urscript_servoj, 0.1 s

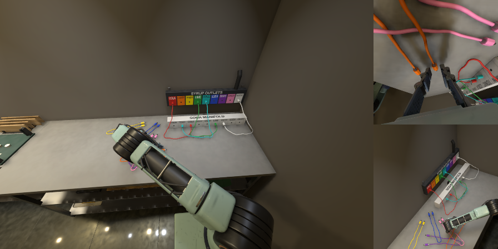R joints -53 78 -21 51 -11 77 133, 522 277 35, 9 -64 -76, 99 12 1, 30. Torso joints 416. Base. Head -4 44. Camera 2 129 756, 72 -5 -69, -7 -100 0
servoj([-0.9297, 1.3698, -0.3655, 0.8988, -0.1933, 1.3400, 2.3138])
rq_move(200)
set_torso([0.416])
set_base([0.000, 0.000, 0.0000])
set_head([-0.0690, 0.7671])

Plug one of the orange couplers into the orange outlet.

servoj([-0.9281, 1.3834, -0.3641, 0.8929, -0.1911, 1.3303, 2.3191])
set_base([0.000, 0.000, 0.0002])
set_head([-0.0661, 0.7694])
